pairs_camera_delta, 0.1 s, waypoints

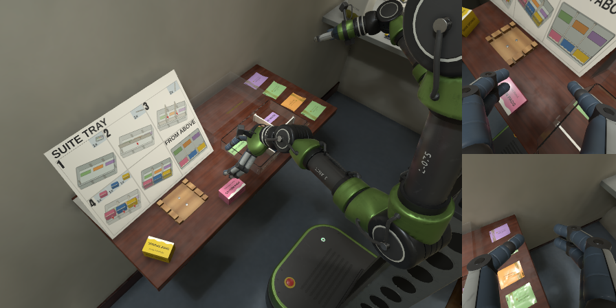R 331 -415 1188, -38 -14 92, 88 -36 31, 44, tips 0 -31 145, 12 30 147, -12 30 147. L -4 17 1008, -71 49 51, -4 -75 66, 87, tips 0 53 146, 12 -51 146, -12 -52 147. Base. Camera 895, 2 -62 -79

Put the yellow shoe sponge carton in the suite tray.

R: position x=+0 y=+0 z=+0 rotation rx=+0.0 ry=-0.3 rz=-0.4 grip=-1 thumb thumb_x=+0 thumb_y=+0 thumb_z=+0 index index_x=+0 index_y=+0 index_z=+0 middle middle_x=+0 middle_y=+1 middle_z=+0 | L: position x=-61 y=+55 z=-33 rotation rx=-2.5 ry=-8.1 rz=-16.9 grip=+1 thumb thumb_x=+0 thumb_y=+0 thumb_z=+0 index index_x=+0 index_y=+0 index_z=+0 middle middle_x=+0 middle_y=+0 middle_z=+0 | base forward=+0 left=+0 turn_left=+0.0
